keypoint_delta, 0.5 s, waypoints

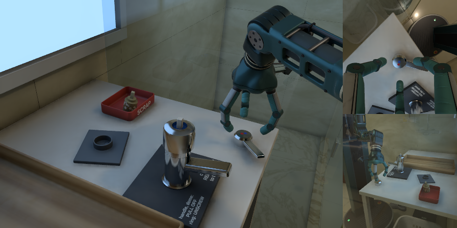R 185 374 602, 0 100 0, -10 0 -100, 70, tips 0 -43 152, 37 22 152, -38 22 153. Base. Camera 434, 2 51 86, 100 -4 0

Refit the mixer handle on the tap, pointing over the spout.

R499514501500501492502501510t500504500i496498500m504497500
